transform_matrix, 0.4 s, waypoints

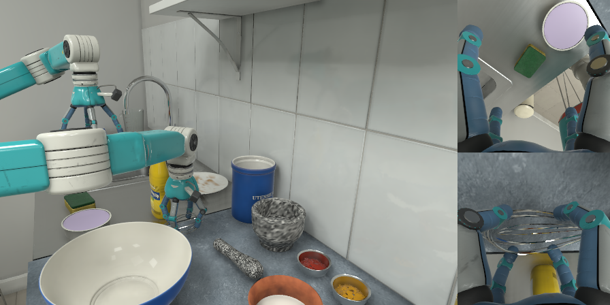R 584 -178 35, 0 0 -100, -69 72 0, 59, tips 0 -39 123, 37 0 123, 0 33 123, -36 0 122. L 418 34 240, 0 0 -100, 0 -100 0, 126, tips 0 73 123, 73 0 123, 0 -73 123, -73 0 123. Camera 326 -843 440, 49 82 -30, 86 -51 1
right matrix: -0.722 -0.692 -0.003 0.584 -0.692 0.722 0.004 -0.178 -0.001 0.004 -1.000 0.035; gripper: 0.059; thumb: 0.000 -0.039 0.123; index: 0.037 0.000 0.123; middle: 0.000 0.033 0.123; ring: -0.036 0.000 0.122
left matrix: 1.000 0.000 -0.002 0.418 0.000 -1.000 0.000 0.034 -0.002 0.000 -1.000 0.240; gripper: 0.126; thumb: 0.000 0.073 0.123; index: 0.073 0.000 0.123; middle: 0.000 -0.073 0.123; ring: -0.073 0.000 0.123

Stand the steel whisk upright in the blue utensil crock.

right matrix: -0.728 -0.685 0.038 0.586 -0.685 0.728 -0.003 -0.178 -0.026 -0.028 -0.999 0.087; gripper: 0.043; thumb: 0.000 -0.009 0.112; index: -0.004 0.000 0.103; middle: 0.000 -0.006 0.101; ring: 0.003 0.000 0.103
